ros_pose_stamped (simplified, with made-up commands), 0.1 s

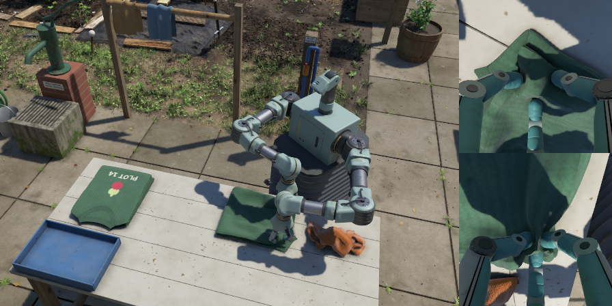R 359 136 54, 0 0 -100, -99 -14 0, 6, tips 0 -10 144, 9 7 144, -10 6 144. L 491 251 37, -1 -6 -100, 99 14 -2, 38, tips 0 30 146, 22 -13 146, -22 -13 146. Base. Camera 1313 986 1523, -44 -59 -68, -80 60 1
right_pose: {position: {x: 0.3594, y: 0.1363, z: 0.0536}, orientation: {x: -0.755, y: 0.655, z: 0.001, w: 0.001}}
right_gripper: {position: 0.0060}
right_thumb: {thumb_x: 0.0000, thumb_y: -0.0098, thumb_z: 0.1438}
right_index: {index_x: 0.0088, index_y: 0.0072, index_z: 0.1440}
right_middle: {middle_x: -0.0100, middle_y: 0.0063, middle_z: 0.1438}
left_pose: {position: {x: 0.4915, y: 0.2508, z: 0.0370}, orientation: {x: 0.655, y: 0.755, z: -0.025, w: 0.014}}
left_gripper: {position: 0.0378}
left_thumb: {thumb_x: 0.0000, thumb_y: 0.0298, thumb_z: 0.1458}
left_index: {index_x: 0.0219, index_y: -0.0128, index_z: 0.1457}
left_middle: {middle_x: -0.0221, middle_y: -0.0128, middle_z: 0.1455}
base: {forward: 0.0000, left: 0.0000, turn_left: 0.000}

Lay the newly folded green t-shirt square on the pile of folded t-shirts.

right_pose: {position: {x: 0.3597, y: 0.1365, z: 0.0536}, orientation: {x: -0.756, y: 0.655, z: 0.001, w: 0.002}}
right_gripper: {position: 0.0291}
right_thumb: {thumb_x: 0.0000, thumb_y: 0.0167, thumb_z: 0.1250}
right_index: {index_x: -0.0220, index_y: -0.0127, index_z: 0.1143}
right_middle: {middle_x: 0.0225, middle_y: -0.0125, middle_z: 0.1136}
left_pose: {position: {x: 0.4921, y: 0.2531, z: 0.0364}, orientation: {x: 0.655, y: 0.755, z: -0.029, w: 0.017}}
left_gripper: {position: 0.0689}
left_thumb: {thumb_x: 0.0000, thumb_y: 0.0416, thumb_z: 0.1466}
left_index: {index_x: 0.0363, index_y: -0.0214, index_z: 0.1461}
left_middle: {middle_x: -0.0362, middle_y: -0.0212, middle_z: 0.1463}
base: {forward: 0.0000, left: 0.0001, turn_left: 0.000}
